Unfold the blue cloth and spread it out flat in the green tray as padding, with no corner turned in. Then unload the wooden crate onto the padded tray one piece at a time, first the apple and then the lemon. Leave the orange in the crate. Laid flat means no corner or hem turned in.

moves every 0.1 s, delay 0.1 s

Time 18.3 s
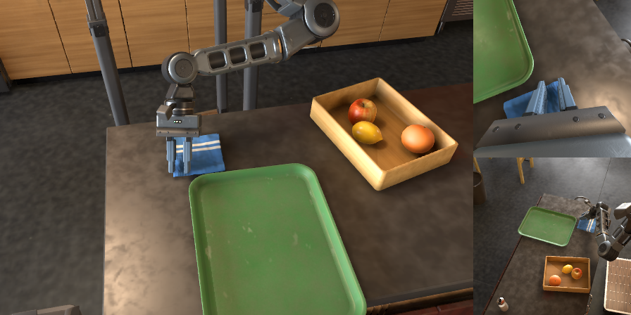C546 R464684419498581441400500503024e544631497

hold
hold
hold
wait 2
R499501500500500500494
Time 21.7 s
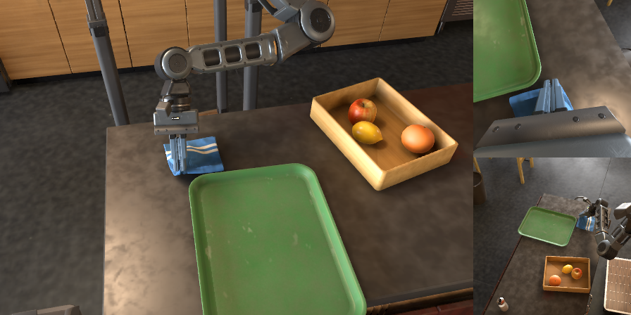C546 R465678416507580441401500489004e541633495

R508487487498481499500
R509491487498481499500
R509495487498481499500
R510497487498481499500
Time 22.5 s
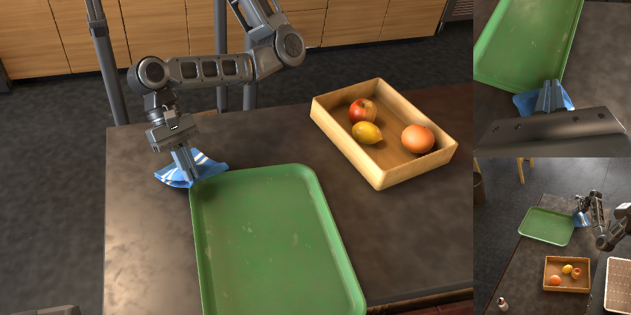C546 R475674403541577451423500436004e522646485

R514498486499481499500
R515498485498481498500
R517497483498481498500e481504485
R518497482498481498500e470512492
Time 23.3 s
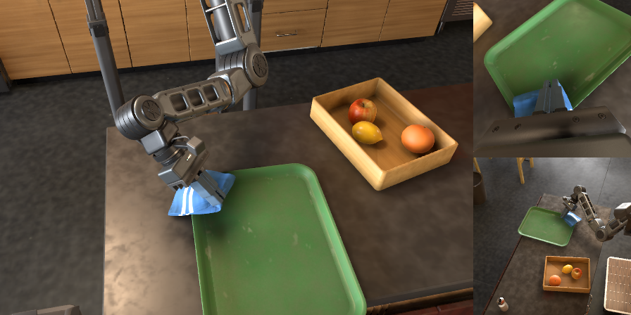C546 R490675390562575478465501406004e501653477

R529506478499483497500
R529508478499484497500
R529509480499486498500
R527508483499488498500
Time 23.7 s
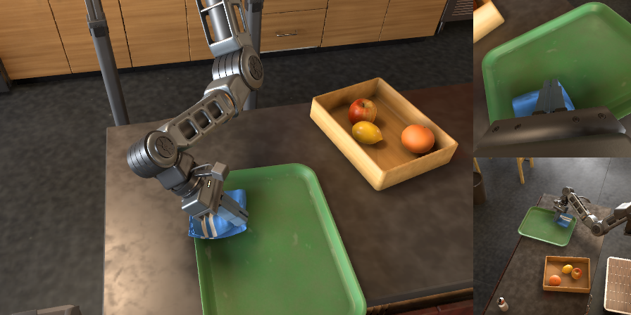C546 R504679380570572495492501400004e497647465

R521506487499491499500
R512503492499494499500
R506500497
hold
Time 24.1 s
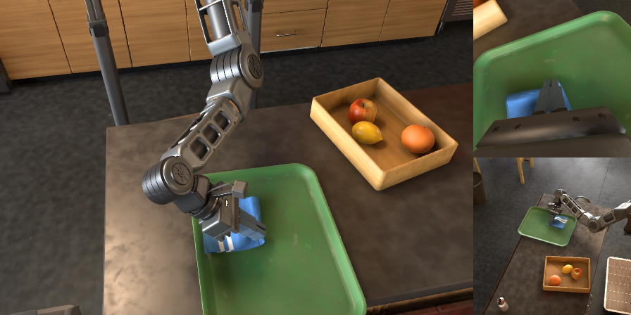C546 R510682375571571502502501400004e497643460

hold
hold
R499499500500500500522
hold
R500498501
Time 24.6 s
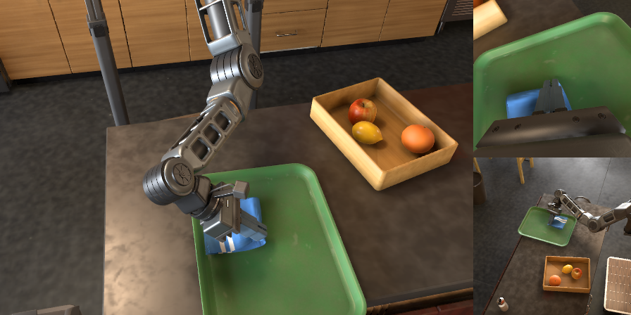C546 R510682375571571502502500400004e497643459

hold
hold
hold
hold
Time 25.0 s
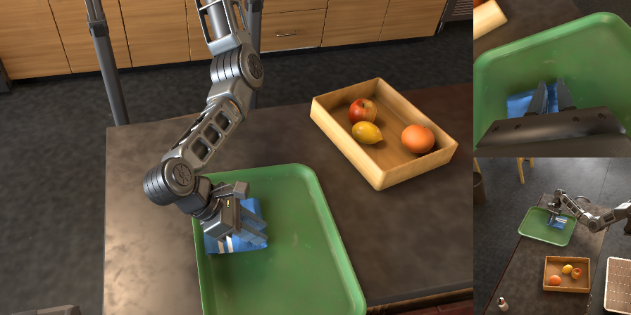C546 R510682375571571502502500400025e497643460

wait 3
R499493501
R498487502500500500496
R494485504
R488485505499499502500e486508503
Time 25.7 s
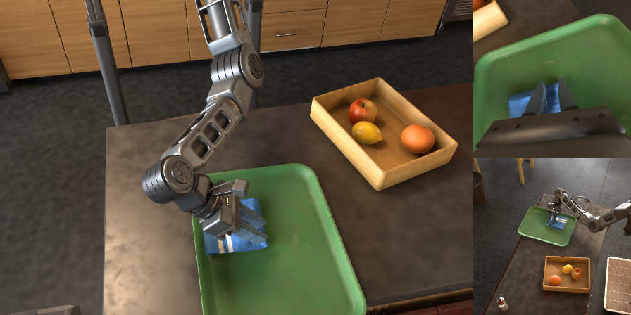C546 R510680376571571502502500400026e497643459

R485486507e467517508
R486488510500498501500e458520511
R481491515500498502500e454519512
R474495519500497503500e449518514
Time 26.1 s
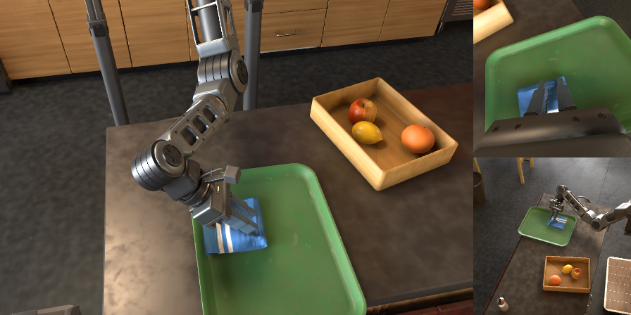C546 R505674378569573502503500400022e486648462

R469497522500497503500e447515516
R468497523500497503500e449511516
R468496523500497504497e452508515
R472498520500497503500e460505513
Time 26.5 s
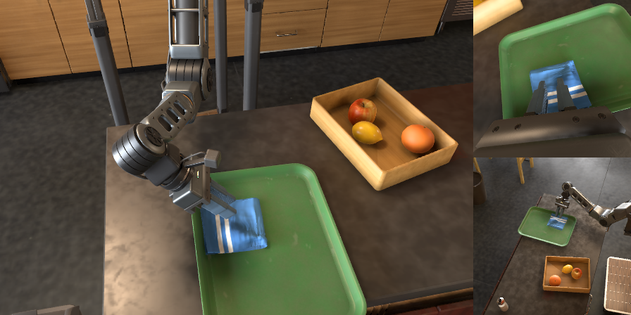C546 R491673387564577505508500400022e461656470

R479498515500497502500e471502509
R488498509500498502500e483500505
R495498505e492499501
hold
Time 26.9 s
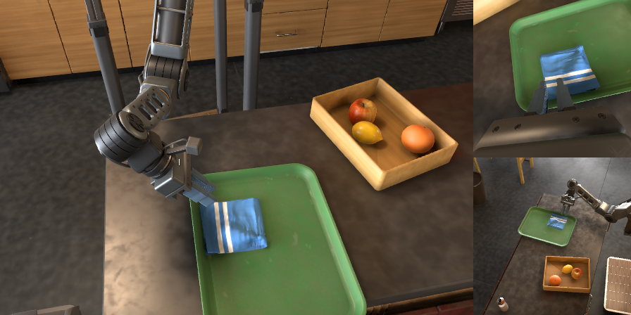C546 R484673392561579507511500401019e453656473

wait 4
R500499501
hold
hold
hold
R501502501
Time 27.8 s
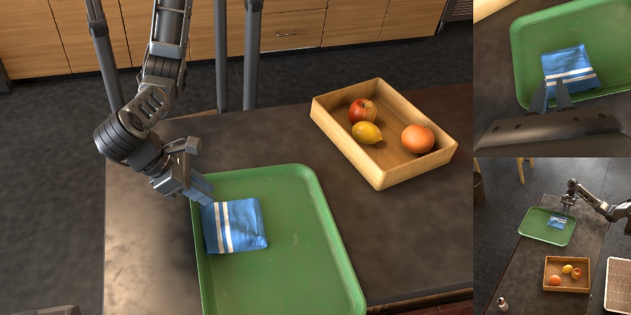C546 R484673393561579507511500401019e452656473

R501507500
R502513500500500499500
R501516500
R501514500
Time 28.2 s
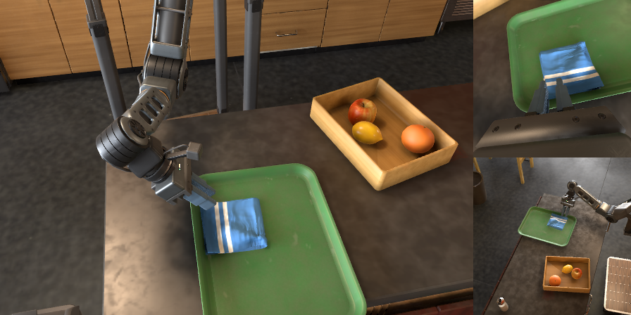C546 R484678392562579507511500401019e453657474

R500509500
hold
R500500501
hold
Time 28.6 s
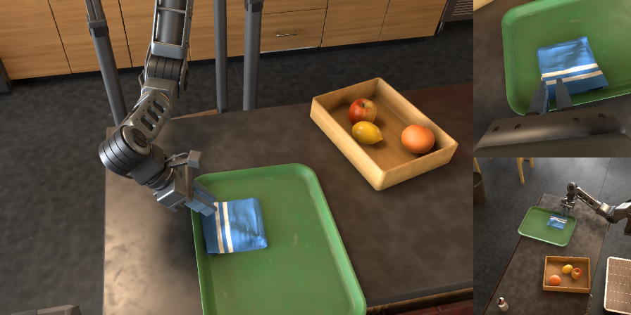C546 R485681392562579507511500401019e453657475

hold
hold
hold
R500498501
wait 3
R500499501
R500500501
R500501501
R500501501
R500501501
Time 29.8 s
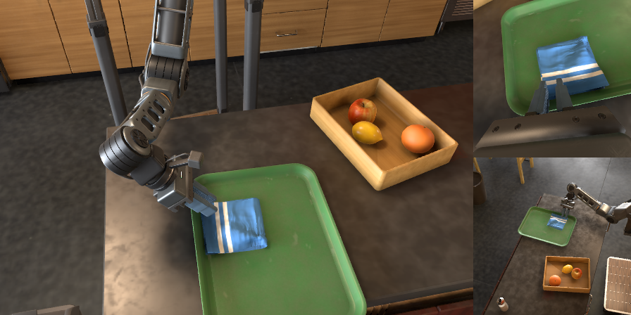C546 R485682392562579507511500401019e453657475

R500501501
hold
R500500501
R500501501
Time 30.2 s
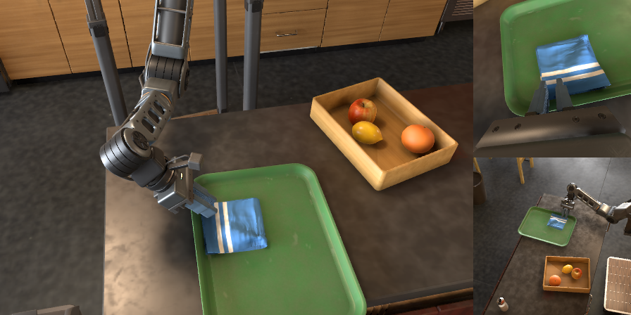C546 R485683392562579507511500401019e453657475

R500501501
R500501501
hold
R500498501
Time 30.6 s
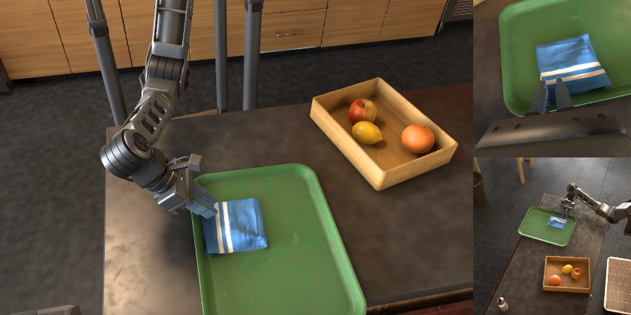C546 R485684392562578507511500401019e453658476

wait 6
R500500501
R500501501500500500494
hold
hold
hold
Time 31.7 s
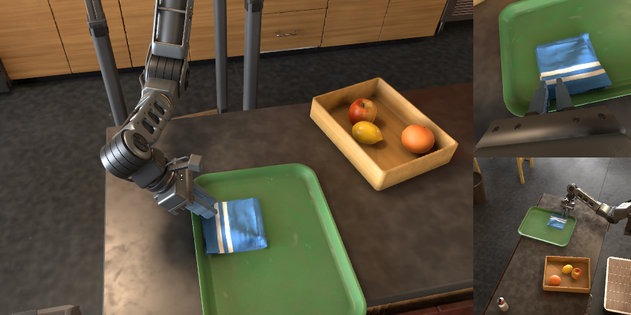C546 R485684392562578507511500401019e453658476

hold
R500500501500500500497
R500500501500500500495
hold
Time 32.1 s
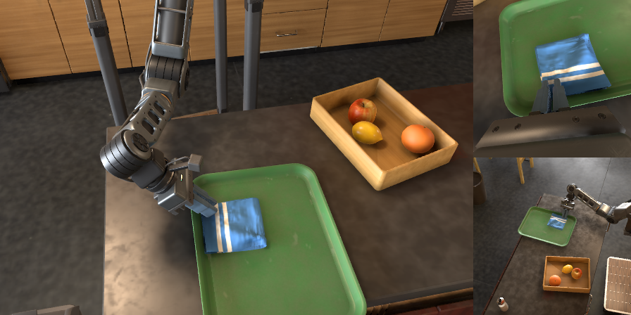C546 R485684392562578507511500401010e453658476

R500500501500500500495
hold
hold
hold
